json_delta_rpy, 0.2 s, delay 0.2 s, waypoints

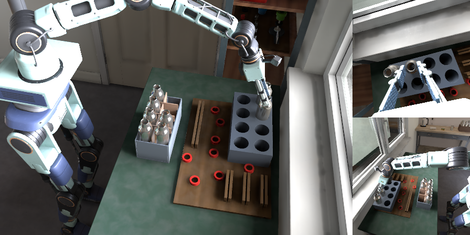R 802 161 188, 42 2 -91, 5 -100 0, 38. Base. Camera 669 -811 1101, -13 65 -75, 98 21 1

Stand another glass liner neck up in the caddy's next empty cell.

{"arm": {"position": {"x": 0.3, "y": 0.1, "z": 0.6}, "rotation": {"roll": 0.1, "pitch": -0.1, "yaw": -0.1}, "grip": 0.15}, "base": {"forward": -0.1, "left": -0.2, "turn_left": 0.0}}
